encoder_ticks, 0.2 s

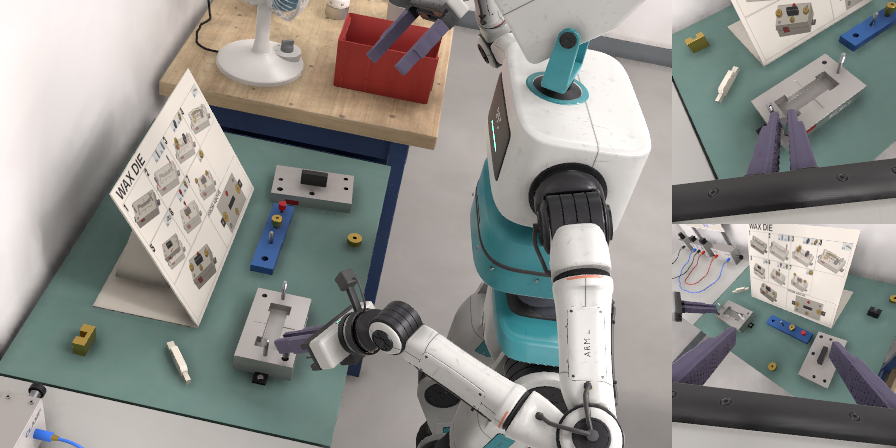R joints 6 66 47 143 -70 92 38, 330 -250 342, 57 51 -65, 37 -86 -35, 128. L joints -17 62 2 128 -118 48 -4, 442 261 74, 59 -42 -69, -58 -82 0, 11. Torso joints 380. Base. Camera 424 1260 1150, -2 -78 -63, -99 -7 13
2113,2794,2588,3678,1246,3094,2481,128,1855,2751,2074,3510,701,2597,2003,11,380,0,0,2048

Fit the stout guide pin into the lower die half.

2113,2795,2588,3678,1246,3094,2481,128,1856,2749,2072,3510,697,2598,2005,0,380,0,0,2048
